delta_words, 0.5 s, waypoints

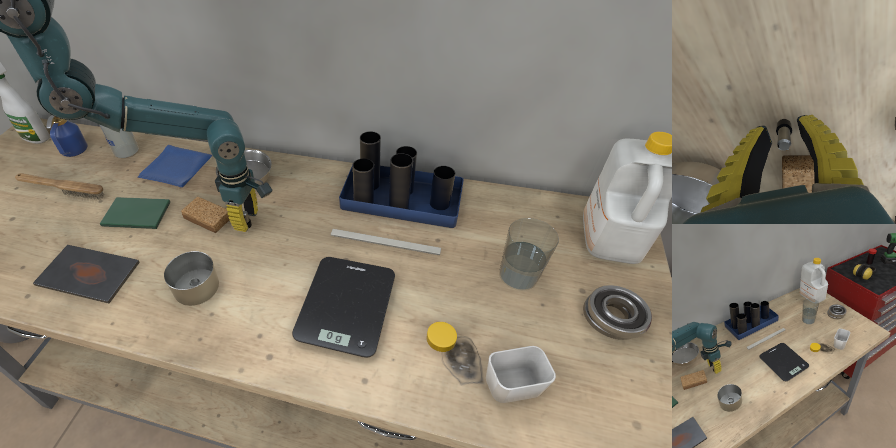R -259 803 803, 0 100 -1, -28 -1 -96, 39. Base. Camera 824, -4 72 70, 100 5 0

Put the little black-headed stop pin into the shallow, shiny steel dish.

R down 10 tipaway 0 close 1
